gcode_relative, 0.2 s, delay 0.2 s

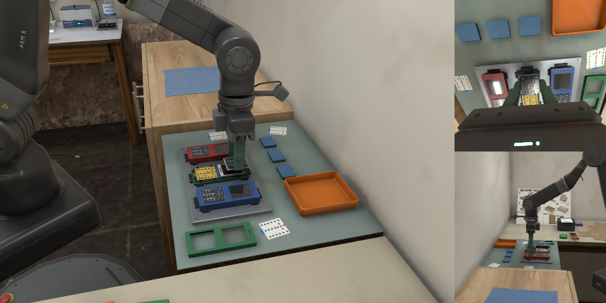R 393 -360 54, 0 0 -100, -54 -84 0, 39. Camera -47 -774 469, 59 59 -55, 70 -71 -1

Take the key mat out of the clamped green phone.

G91 G1 X33.7 Y-25.7 Z-1.8 A0.0 B0.0 C0.0 S36.2
